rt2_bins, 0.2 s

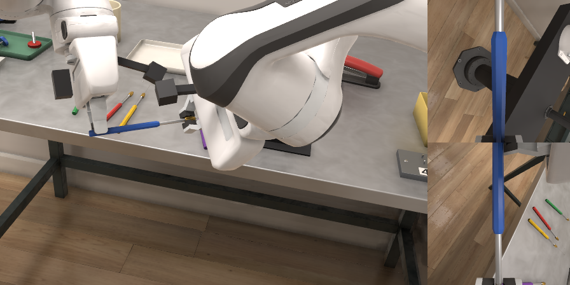R 551 -52 129, 12 64 -75, 65 53 55, 7. L 470 56 136, -45 -37 -81, -63 -52 58, 8. Camera -57 -245 516, 81 20 -56, 29 -95 8

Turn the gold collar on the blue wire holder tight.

0 128 127 128 113 148 128 255 128 127 128 147 105 128 255
